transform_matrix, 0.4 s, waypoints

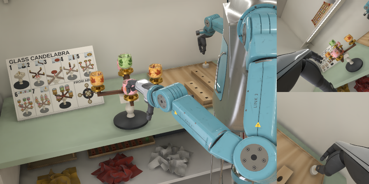R 182 -790 115, 0 1 -100, 37 -93 -1, 9, tips 15 30 124, 15 64 126, 6 43 74. L 389 107 254, 38 -42 -83, -55 61 -56, 96, tips 15 12 123, 21 -106 124, 4 -106 125. Base. Camera 195 1049 763, 18 -88 -44, -98 -17 -8
right matrix: 0.931 0.366 0.000 0.182 0.366 -0.931 0.009 -0.790 0.003 -0.009 -1.000 0.115; gripper: 0.009; thumb: 0.015 0.030 0.124; index: 0.015 0.064 0.126; middle: 0.006 0.043 0.074
left matrix: -0.742 -0.554 0.378 0.389 -0.671 0.612 -0.419 0.107 0.001 -0.564 -0.826 0.254; gripper: 0.096; thumb: 0.015 0.012 0.123; index: 0.021 -0.106 0.124; middle: 0.004 -0.106 0.125
base: 0.000 0.000 0.000

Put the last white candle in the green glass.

right matrix: 0.965 0.261 -0.004 0.161 0.261 -0.965 0.001 -0.814 -0.004 -0.002 -1.000 0.085
